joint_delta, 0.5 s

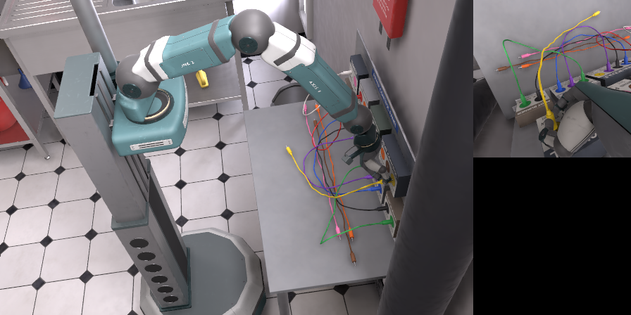R joints 16 59 84 15 -132, 676 -212 249, 52 -61 -59, -10 65 -76, 0, tips 21 36 106, 18 58 108, 7 45 64. Torso joints 900. Camera 326 -975 1359, -4 64 -76, 99 -9 -13

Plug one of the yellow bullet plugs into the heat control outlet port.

R499523437562480499t501525482i506476481m500500499
